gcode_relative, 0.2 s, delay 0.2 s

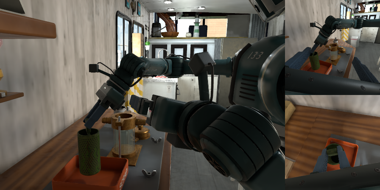R 558 133 1115, 53 37 -76, 58 -82 0, 25. L 323 258 1208, 52 -85 -7, -83 -49 -26, 110. Base. Camera 258 666 1316, 25 -95 -20, -97 -25 0

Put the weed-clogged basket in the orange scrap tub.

T1 G91 G1 X0.5 Y0.0 Z-11.2 A0.0 B0.0 C0.0 S0.0
